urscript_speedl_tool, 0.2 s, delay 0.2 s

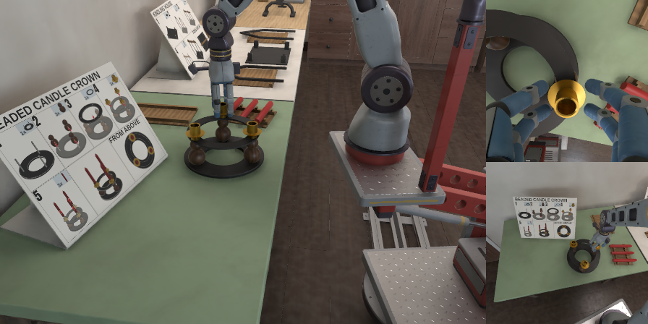R -61 530 1178, 0 100 0, -14 0 99, 46, tips 18 -31 146, 18 31 147, -18 31 147, -18 -31 146. Base. Camera 644, 0 52 86, 100 0 0

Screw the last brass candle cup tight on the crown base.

speedl(in_tool([0.000, 0.000, 0.000, 0.00, 0.00, -2.05]), a=5)
rq_move(163)
set_thumb([0.000, 0.000, 0.000])
set_index([0.000, 0.000, 0.000])
set_middle([0.000, 0.000, 0.000])
set_ring([0.000, 0.000, 0.000])
set_base([0.000, 0.000, 0.00])
